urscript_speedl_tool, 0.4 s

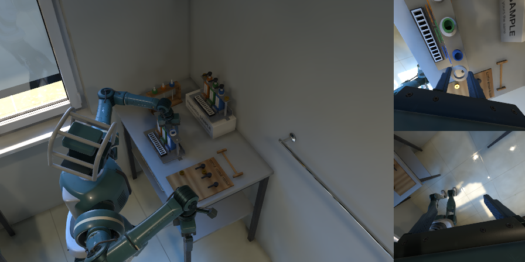R -23 1168 641, 0 100 0, 16 0 -99, 110. L -115 1455 1395, 16 98 8, 99 -16 -2, 37. Base. Camera 1640, 1 72 69, 100 -1 0

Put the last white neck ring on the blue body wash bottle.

speedl(in_tool([0.000, 0.000, 0.000, 0.00, 0.00, 0.00]), a=5) # right
rq_move(0) # right
speedl(in_tool([0.069, -0.020, 0.009, -0.02, 0.04, -0.01]), a=5) # left
rq_move(184) # left
set_base([0.000, 0.000, 0.000])
